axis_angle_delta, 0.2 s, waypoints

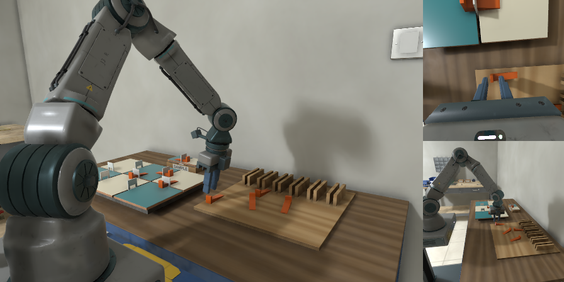R 526 44 881, 1 21 -98, 100 1 1, 24. Base. Camera -132 -457 1202, 78 59 -21, 60 -80 -2

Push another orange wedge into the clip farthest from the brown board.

position: -0.2 0.1 -0.4; rotation: -0.99 0.12 0.00 0.5
